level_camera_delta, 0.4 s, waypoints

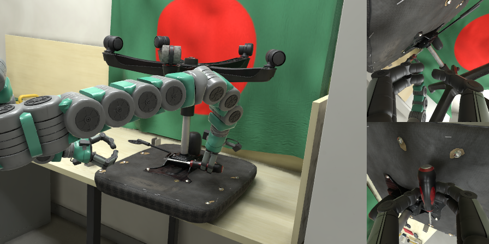R 121 464 1266, -11 91 40, -32 35 -88, 25, tips 0 -21 144, 12 22 146, -12 21 145. L -193 435 1261, 89 13 44, -27 -63 73, 12, tips 0 15 129, 12 -14 130, -12 -14 130. Camera 591, 2 25 97, 100 -7 0

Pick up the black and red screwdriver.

R498489495524499492485t500528487i500477491m500478492 L500500500500500500501t500500500i500500500m500500500
